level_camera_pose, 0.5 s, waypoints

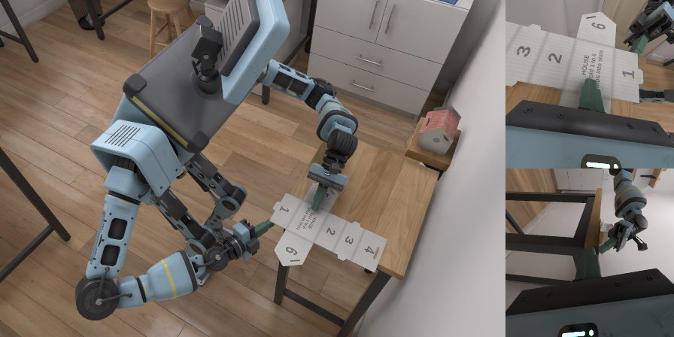R 55 1019 582, 77 11 63, -8 -96 27, 0. L 195 989 626, -36 68 -64, -87 1 50, 0. Base. Camera 1006, 0 79 61, 100 0 0
R514755395577511563492404527000 L549747406464568436413501550000 B500500500

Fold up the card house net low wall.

R517743394572520566497406533000 L549750407464569438413500550000
